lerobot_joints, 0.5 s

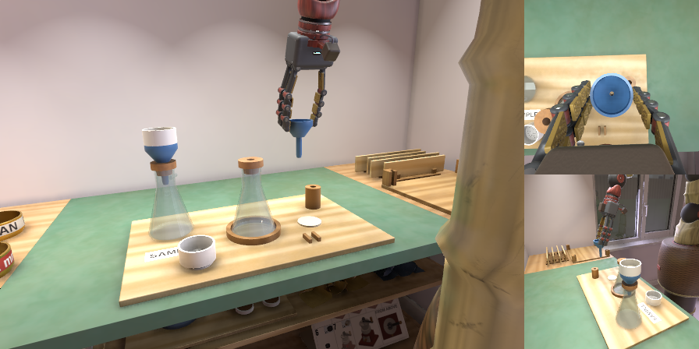R joints -22 7 21 101 1 30 -4, 597 238 247, 31 14 -94, 42 -91 1, 63. Torso joints 212. Camera -109 263 310, 96 9 -26, 8 -100 -3
{"j1.pos": -22.4, "j2.pos": 7.0, "j3.pos": 21.3, "j4.pos": 101.3, "j5.pos": 1.2, "j6.pos": 30.2, "j7.pos": -3.5, "grip.pos": 48, "t1.pos": 212.0}

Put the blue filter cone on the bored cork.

{"j1.pos": -32.6, "j2.pos": 0.3, "j3.pos": 19.5, "j4.pos": 104.8, "j5.pos": 0.2, "j6.pos": 35.7, "j7.pos": -1.0, "grip.pos": 47, "t1.pos": 212.0}
